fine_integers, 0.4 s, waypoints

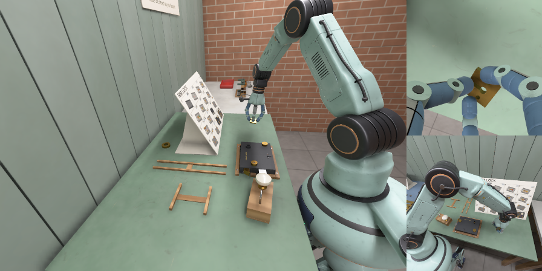R 225 -461 92, 9 6 -99, -10 -99 -7, 19, tips 0 -10 143, 20 4 147, -22 6 147. Base. Camera 290 495 524, 20 -85 -49, -98 -20 -6
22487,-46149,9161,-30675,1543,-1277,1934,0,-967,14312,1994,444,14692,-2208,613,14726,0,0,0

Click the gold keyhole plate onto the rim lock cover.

20175,-36502,10060,-29896,-7623,1298,404,0,-922,14282,444,287,14069,-508,313,14126,-2,0,0
